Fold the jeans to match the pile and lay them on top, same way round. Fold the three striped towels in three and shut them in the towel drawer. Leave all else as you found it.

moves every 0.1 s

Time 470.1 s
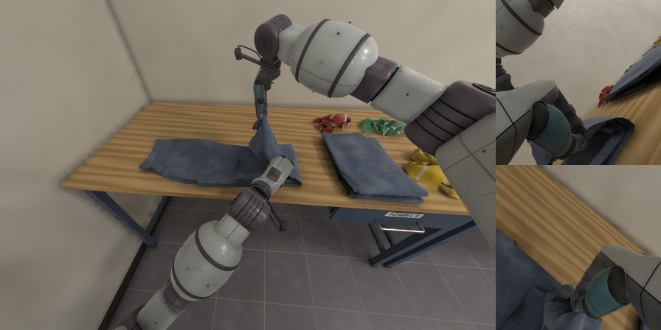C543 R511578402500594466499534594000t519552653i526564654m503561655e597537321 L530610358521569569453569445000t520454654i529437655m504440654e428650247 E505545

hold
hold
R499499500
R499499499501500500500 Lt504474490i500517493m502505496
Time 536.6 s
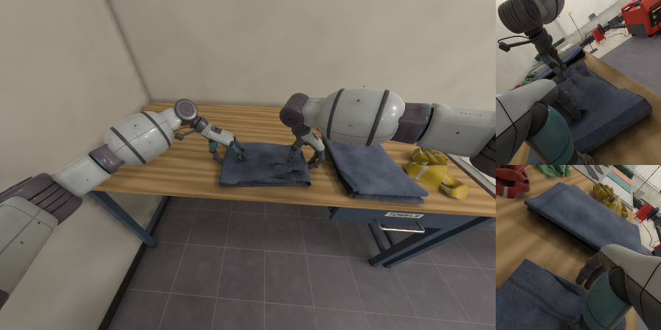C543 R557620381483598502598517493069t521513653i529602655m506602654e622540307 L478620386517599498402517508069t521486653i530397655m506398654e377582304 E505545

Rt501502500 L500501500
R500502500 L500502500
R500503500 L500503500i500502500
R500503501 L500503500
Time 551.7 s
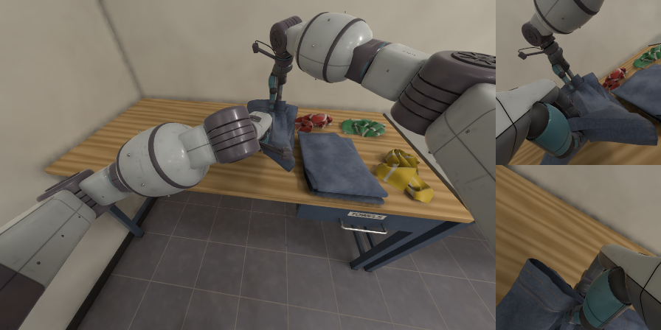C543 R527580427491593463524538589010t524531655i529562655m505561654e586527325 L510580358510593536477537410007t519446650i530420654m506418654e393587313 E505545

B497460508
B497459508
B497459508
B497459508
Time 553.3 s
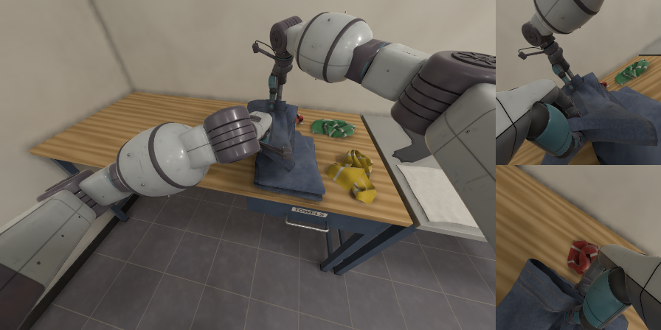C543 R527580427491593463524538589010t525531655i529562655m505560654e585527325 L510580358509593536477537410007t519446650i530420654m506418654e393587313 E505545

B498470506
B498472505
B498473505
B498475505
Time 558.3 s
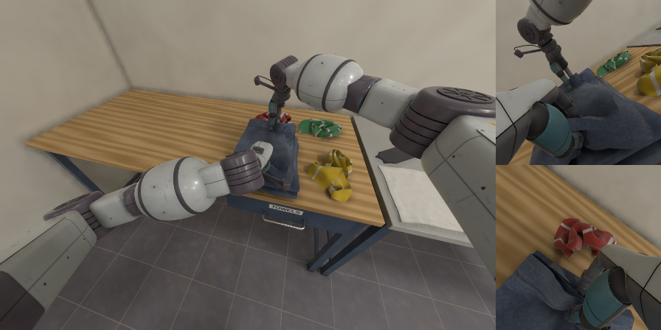C543 R529605426491594467523534591009t525532655i530563655m505561655e591539323 L513606358509594534477535409006t519446650i530421654m506418653e392600304 E505545

hold
hold
R500497500 L500495500e499494504
R500491499 L500488500
R500484500 L500481500499501500500
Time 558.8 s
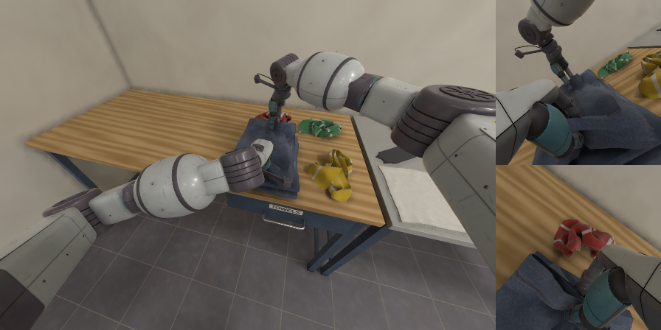C543 R529604426491594467523534591009t525533655i530563655m505561655e592539323 L513603358508594534477535409006t518446650i530421654m506418653e393598306 E505545

R501480500 L501478499
R501480500500501500500 L501478498
R501485499 L502483497500501501500
R502491499 L504489496
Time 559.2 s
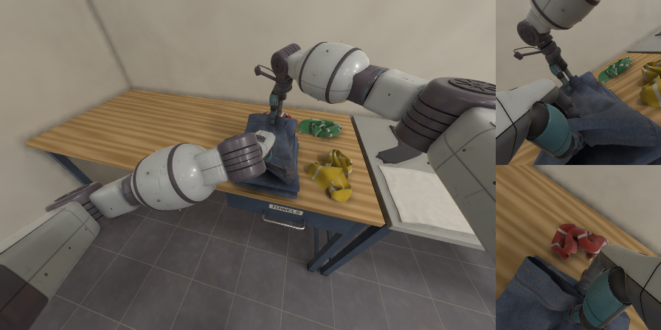C543 R529596426491594467524534591009t525532655i530563655m505561655e592536323 L514595358509594533476534409007t519446650i530421654m506418653e394595309 E505545

R503495499 L506494494t506479491
R505497497 L512497490e511499507
R507498496 L516499487
R506500497 L513501489
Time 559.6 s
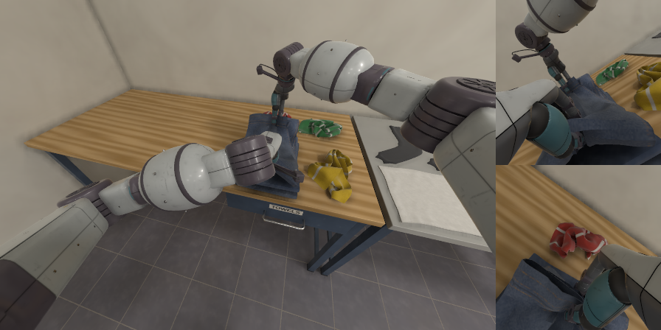C543 R531596424491594467524534591009t525532655i530563655m505561655e594535322 L519594354509594533476534409007t519447651i530420654m506418653e399595311 E505545

R504504499e503499499 L507505493
R501511501e501502499 L501511497i499517494
R500517501e499507501 L499517498
R500517501e499508501 L500518498
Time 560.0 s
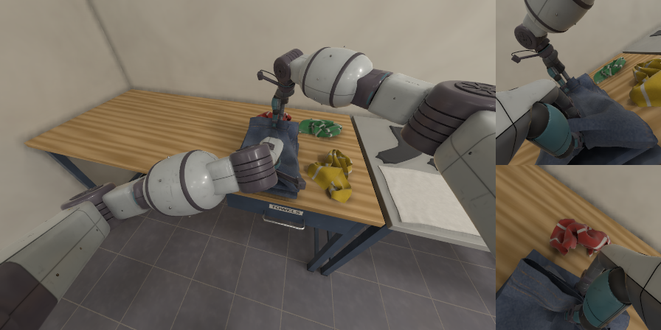C543 R532600424491594467524535591009t525532655i530563655m505561655e595537322 L520598353508594533476534409007t519446651i530420654m506418653e400597310 E505545

R501514501 L501516498
R501508501 L501509498
R501503501
L500501498
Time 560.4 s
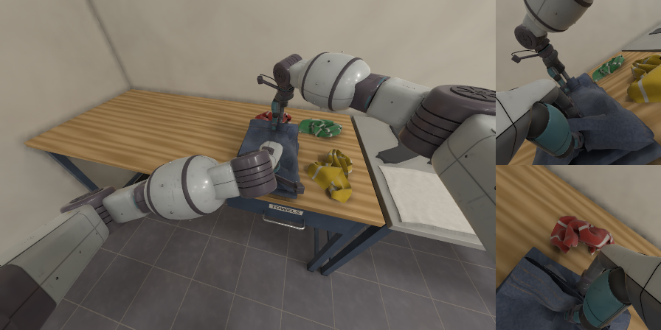C543 R532604424491594467524535591009t525532655i530563655m505561655e595538322 L520602353508594533476534409007t519446651i530420654m506418653e399599309 E505545

L500501498499501500500
hold
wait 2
R500499500 L500499500500500500500
hold
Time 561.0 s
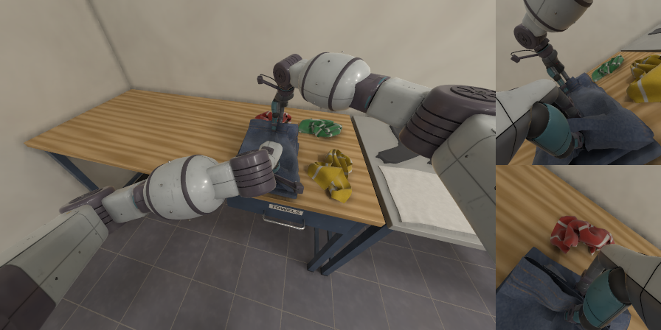C543 R532604424491594467524535591009t525532655i530563655m505561655e595538322 L520602353509594533475534409007t519446651i529420654m506418653e399599308 E505545

L500500499
hold
Rt500537488
R501501501t499531491i499485494m501496497 L501502498t505486494i500512496m500504498
Rt497509497i500508501m500516501 Lt503510502i500496500m500492501
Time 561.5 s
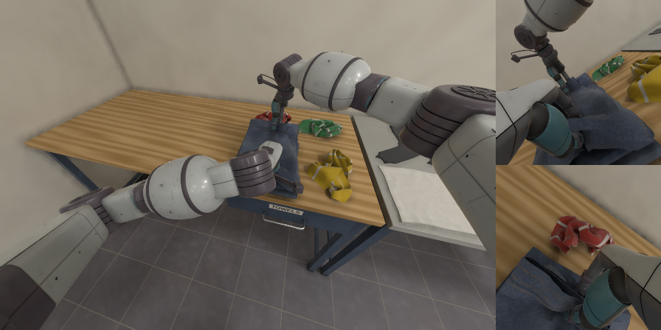C543 R532604424491594467524534591010t525532655i530563655m505561655e595538322 L520602353509594533475534409007t519446651i530420654m506418653e399599308 E505545

R501501502t496488499i500529502m500531501 L501502498t503534503i500479500m500482501
Rt497480499i500537499m501533500 Lt503539503i500476500m500482501
Rt498476499i500533496m501525498 Lt501537500i500478500m500483500
Rt499487499i500523495m501517498 Lt500518499i500491500m500491500
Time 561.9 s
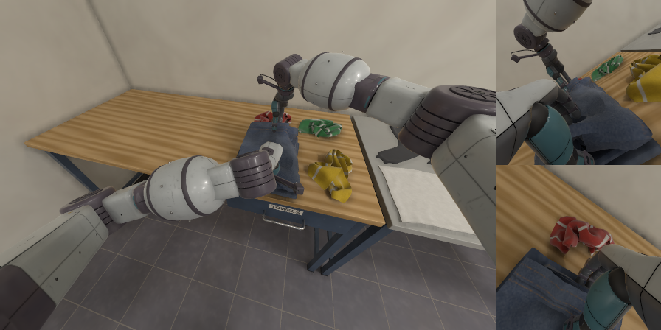C543 R532604424491594467524534591067t521513653i530602654m506599654e595538322 L520603353509594533475534409072t522488653i530394654m506397654e399600308 E505545

Rt500497500i500507499m500508500 Lt499506499
Ri500498501m500503500 Li500501500
hold
Rm500499500
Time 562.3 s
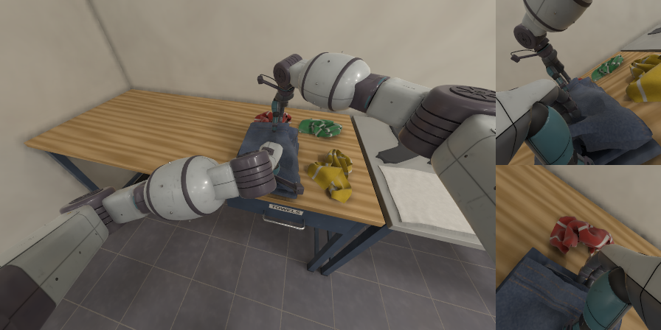C543 R532604424491594467524534591071t521512654i530604654m506604654e595538322 L520603353509594533475534409076t521490653i530394655m506394655e399599308 E505545

hold
L500500499
hold
R500500501
hold
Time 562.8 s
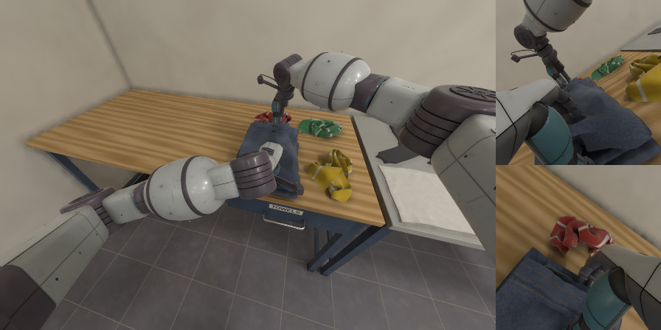C543 R532604425491594467524534591071t521512654i530603654m506603654e595538322 L520603353509594533475534409076t521490653i530394655m506394655e399600308 E505545

R500500501 L500500499
hold
R501499501 L500501499
hold
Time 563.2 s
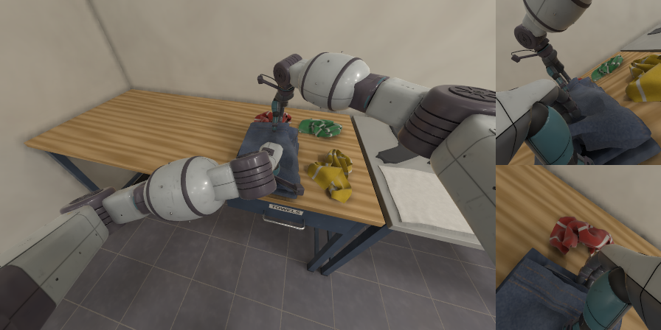C543 R532604425491594467524534591071t521512654i530603654m506603654e595538322 L520603352509594533475534409076t521490653i530394655m506394655e399600308 E505545

hold
R500500501
L500500499
R500499501
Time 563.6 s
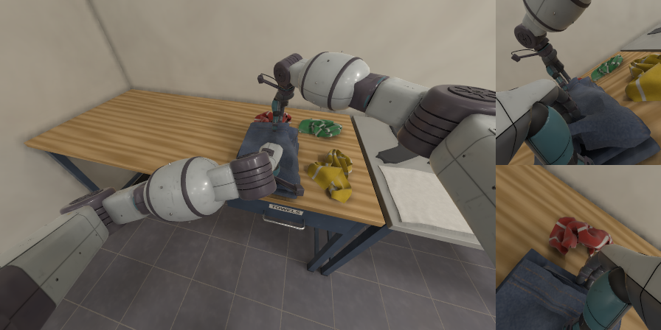C543 R532604425491594467524534591071t521512654i530603654m506603654e594538322 L520603352509594533475534409076t521490653i530394655m506394655e399600308 E505545

hold
hold
R500500501500501499500 L500501499
hold
